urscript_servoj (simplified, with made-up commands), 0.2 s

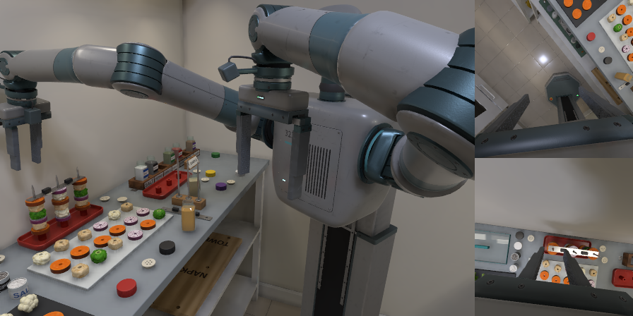R joints 114 -11 104 76 -114 -77 -3, 678 -509 248, 9 -15 -98, -85 -52 1, 49. L joints 116 29 -71 129 -52 98 -73, 349 96 329, 0 0 -100, 0 -100 0, 128. Torso joints 709. Base. Camera 740 508 563, -58 -75 -32, -79 61 2
right: servoj([1.9829, -0.1958, 1.8120, 1.3306, -1.9950, -1.3455, -0.0541])
right: rq_move(157)
left: servoj([2.0165, 0.5017, -1.2345, 2.2583, -0.9155, 1.7134, -1.2683])
left: rq_move(0)
set_torso([0.709])
set_base([0.000, 0.000, 0.0000])

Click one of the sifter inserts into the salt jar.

right: servoj([1.9100, -0.1601, 1.8314, 1.0737, -1.9833, -1.3783, 0.1475])
set_base([0.000, 0.000, 0.0003])
